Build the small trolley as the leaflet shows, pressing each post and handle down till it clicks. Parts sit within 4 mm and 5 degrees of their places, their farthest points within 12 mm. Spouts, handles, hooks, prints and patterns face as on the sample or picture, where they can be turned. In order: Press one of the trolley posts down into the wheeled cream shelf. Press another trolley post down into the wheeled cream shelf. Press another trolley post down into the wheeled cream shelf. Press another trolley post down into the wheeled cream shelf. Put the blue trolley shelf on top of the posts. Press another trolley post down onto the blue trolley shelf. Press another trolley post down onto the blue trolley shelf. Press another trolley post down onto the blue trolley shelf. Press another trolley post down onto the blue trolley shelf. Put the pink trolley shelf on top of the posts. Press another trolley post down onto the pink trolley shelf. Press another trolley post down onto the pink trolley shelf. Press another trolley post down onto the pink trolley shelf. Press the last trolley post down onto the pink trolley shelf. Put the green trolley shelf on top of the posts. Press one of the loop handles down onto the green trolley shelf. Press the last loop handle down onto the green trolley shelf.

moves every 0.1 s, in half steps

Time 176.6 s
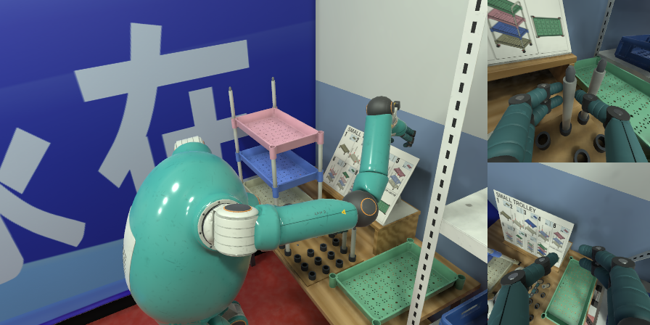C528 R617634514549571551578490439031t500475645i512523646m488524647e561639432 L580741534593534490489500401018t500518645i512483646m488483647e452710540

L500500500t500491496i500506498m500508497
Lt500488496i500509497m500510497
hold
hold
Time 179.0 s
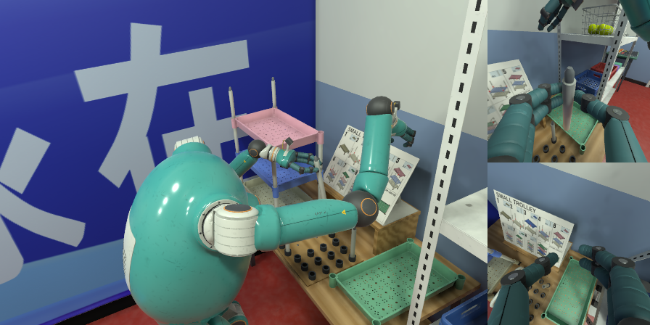C528 R617634514549571551578490439031t500475645i512523646m488524647e561639432 L551657525589519458457501410013t500515645i512485646m488485646e447698567

L510422573505486504500
L518430580504482506500
L519432583502480505500e541450542
L520434585502480505500e538448539
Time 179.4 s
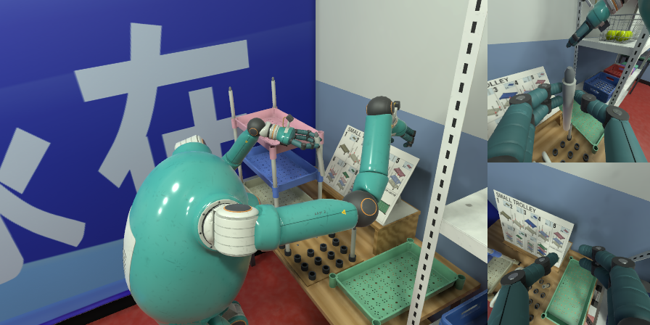C528 R617634514549571551578490439031t500475645i512523646m488524647e561639432 L554642542592524470468502405013t500515645i512485646m488485646e456686578

L521436583502480505500
L521436583500478504500
L520438585500478506500
L522438586500478506500
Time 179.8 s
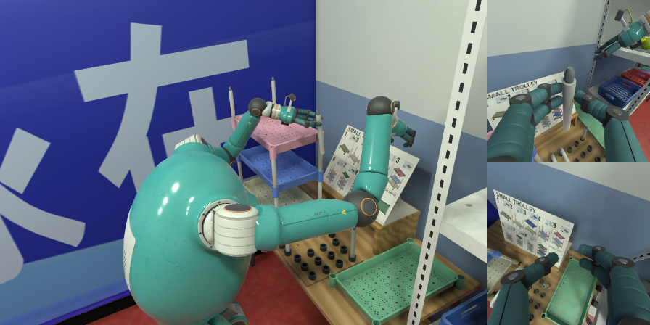C528 R617634514549571551578490439031t500475645i512523646m488524647e561639432 L559628561595528484483501401013t500515645i512485646m488485646e463674587

L522440586500476506500
L523442584500476504500e526442521
L522446580500478504500e526444517
L520454575500480504500e520448514
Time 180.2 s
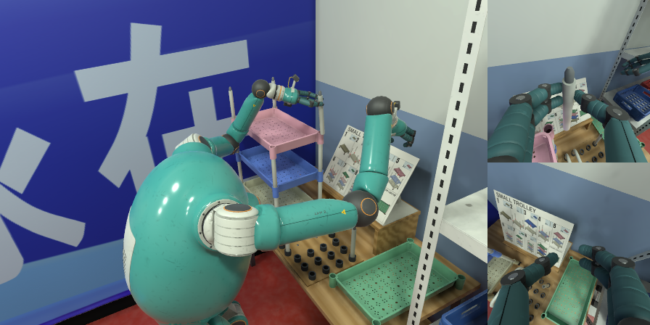C528 R617634514549571551578490439031t500475645i512523646m488524647e561639432 L564616579595532499499500400013t500515645i512485646m488485646e469660592

L519468567500482504500e515458510
L512494546499486504500
L506516524
L502518507
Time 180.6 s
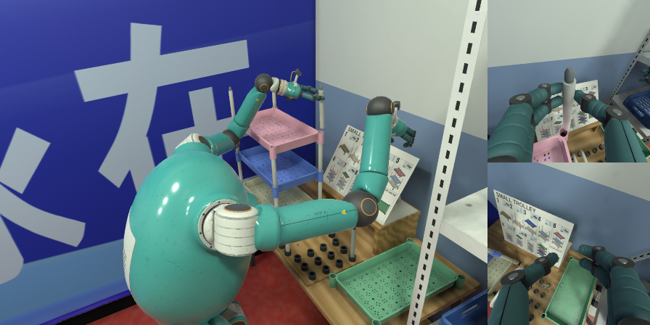C528 R617634514549571551578490439031t500475645i512523646m488524647e561639432 L566616588594535506507499400013t500515645i512485646m488485646e470656593

hold
hold
hold
L499504502503500503500
L499508504504500506500
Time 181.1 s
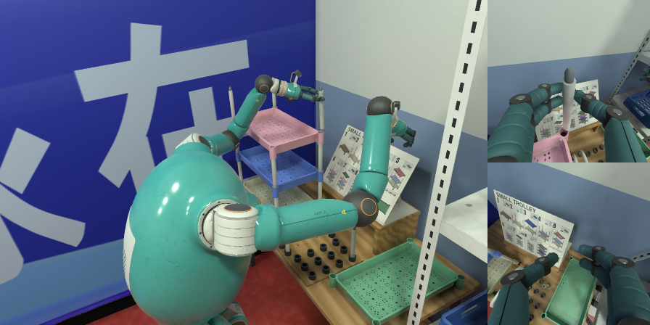C528 R617634514549571551578490439031t500475645i512523646m488524647e561639432 L566617588593535507507500400013t500515645i512485646m488485646e469656593

L499508504504500506500
L499508504502500505500
L501512503t500491497m500510497
L504518501
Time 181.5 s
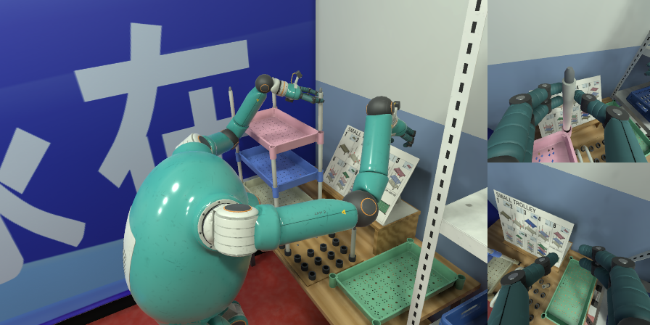C528 R617634514549571551578490439031t500475645i512523646m488524647e561639432 L566619588592538507507503400013t500515645i512485646m488485646e469656593

L504524500
L503524499
L500526500
L500524500
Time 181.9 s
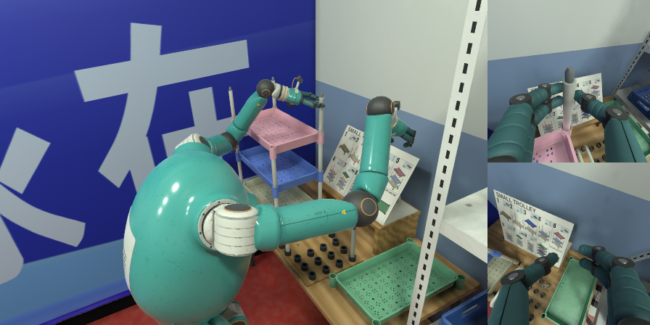C528 R617634514549571551578490439031t500475645i512523646m488524647e561639432 L566624588592538507507503400013t500515645i512485646m488485647e467659593

L500516500
hold
hold
L500508500499500502500t500486494i500510497m500512495
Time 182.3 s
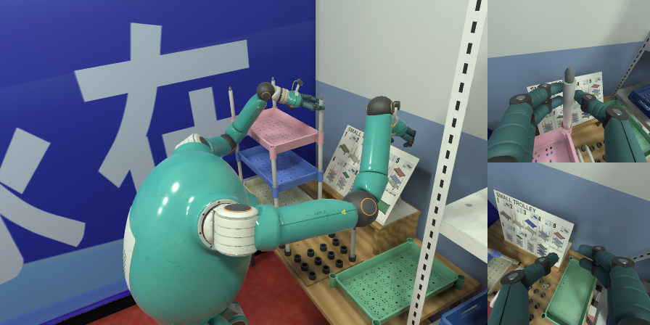C528 R617634514549571551578490439031t500475645i512523646m488524647e561639432 L566626588592538508507503400013t500515645i512485646m488485647e466661592

L502518501t500474486i500519492m500522489
L506524502499500502500t500464475i500529485m500532482e500514494
L507530503498500506500t500464475e503514493
L511538504497500507500t500464475i500529484m500532482
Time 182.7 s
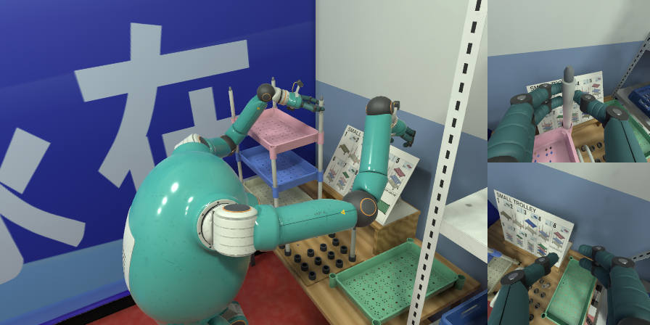C528 R617633513549571551578490439031t500475645i512523646m488524647e561638432 L567628589592538508507502400010t500513644i512486645m488486646e466662592

L513544505498500510500i500530484m500531483
L511544504
L509544504496500509500
hold
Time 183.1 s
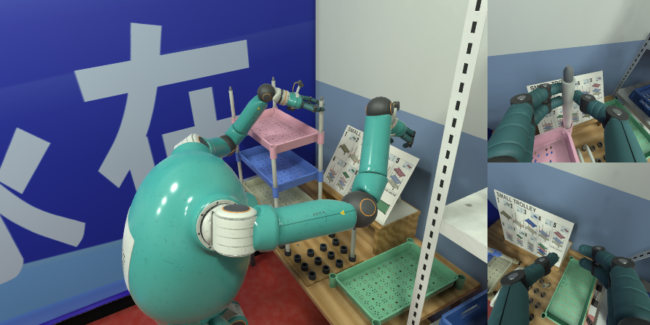C528 R617634513549571551578490439031t500475645i512523646m488524647e561639432 L567628589592538508507503400010t500513643i512486645m488486646e466662592

hold
L504522501498500506500t500472484i500523489m500525489
L498506499499500502500t500490496i500508497m500509497
L500502500500500500500t500501500i500499500m500499500
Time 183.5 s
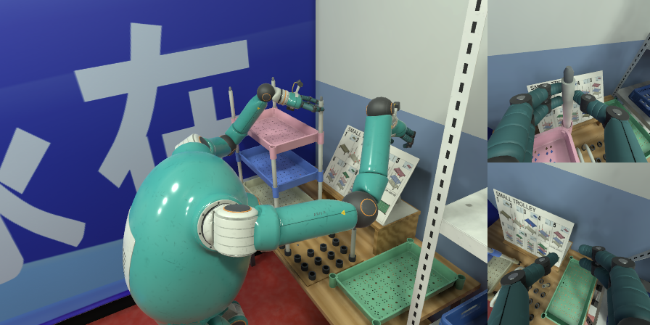C528 R617634514549571551578490439031t500475645i512523646m488524647e561639432 L566628589592538508507503400012t500514644i512485646m488485646e466662592

L500502500t500502500i500498500m500498500
Lt500503500i500498500m500497500
L496502499t500503500i500497500m500497500
L475494497t500509501i500492500m500492500
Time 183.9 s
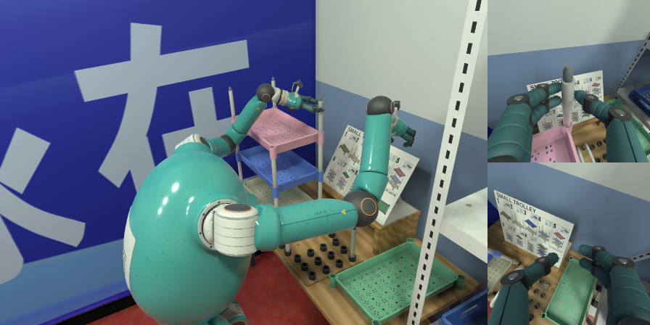C528 R617633514549571551578490439031t500475645i512523646m488524647e561638432 L566628588592539508507503400019t500518644i512481646m488481646e465662592

L454490492500502500500e474506505
L445504470498506499500t500506501e468522498
L451526444498512499500t500503501e468538489
L474546425497518497500
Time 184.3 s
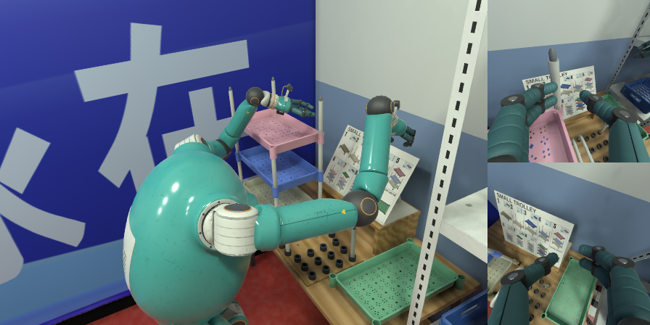C528 R617633514549571551578490439031t500475645i512523646m488524647e561638432 L555630580593538502502502400033t500525645i512475646m488475646e459666592

L496564417497520497500
L507570412496520499500
L505568410496520499500i500500501
L504564409496520499500e495554464
